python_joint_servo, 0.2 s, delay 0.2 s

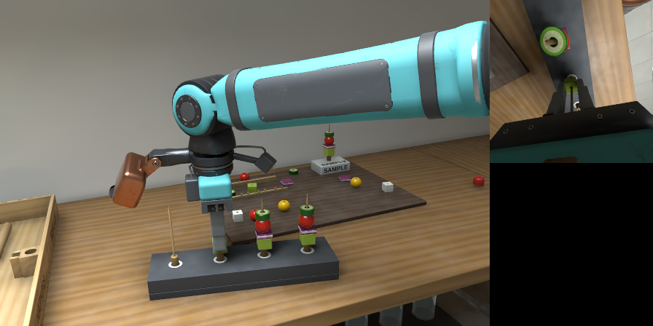R joints -53 4 95 0 80 -42, 450 508 75, 0 0 -100, -100 -7 0, 22. Base. Camera -182 475 419, 95 -3 -32, -4 -100 -5
arm.servo_j([-0.918, 0.076, 1.665, -0.002, 1.402, -0.727])
arm.gripper.move(0.022)
base.move(0.000, 0.000, 0.000)

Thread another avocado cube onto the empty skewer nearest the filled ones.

arm.gripper.move(0.036)
